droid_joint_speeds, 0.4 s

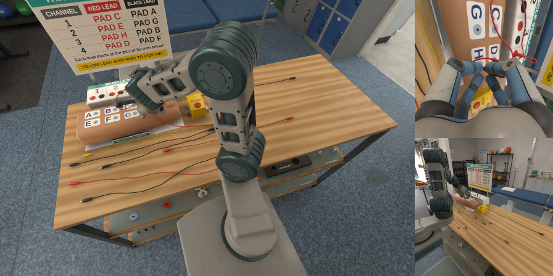R joints 9 -59 7 126 28 18 81, 594 185 960, 59 3 -80, 56 -73 39, 16, tips 0 -16 156, 16 0 157, 0 19 157, -14 0 155. Torso joints 566. Base. Head -18 56. Camera 8 141 1526, 53 -17 -83, -31 -95 0

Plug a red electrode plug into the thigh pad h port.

[0.00, 0.00, 0.03, 0.03, -0.01, -0.05, 0.03, 0.99, 0.000, 0.000, 0.000, 0.000, 0.000, 0.000, 0.000, 0.000, 0.000, 0.000, 0.000, 0.000, 0.000, 0.000, 0.000, 0.000, 0.00, 0.00]
